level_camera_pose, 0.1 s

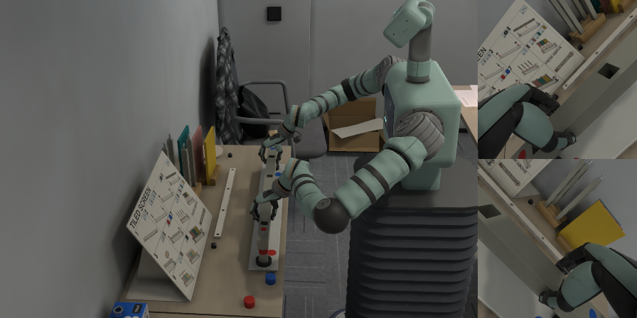R 75 1042 1818, 0 100 0, -100 0 10, 29, tips 13 18 104, 16 59 105, 3 60 105. L 38 1041 1461, -1 100 0, 99 1 -10, 29, tips 13 -18 104, 18 -59 105, 3 -60 105. Base. Camera 1146, -2 49 87, 100 4 0
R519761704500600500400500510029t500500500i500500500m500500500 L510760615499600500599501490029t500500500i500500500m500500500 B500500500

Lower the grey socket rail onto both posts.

R519761704500600500401500510031t500498500i499501500 L510761615499600500599501490031i500498500m500499500
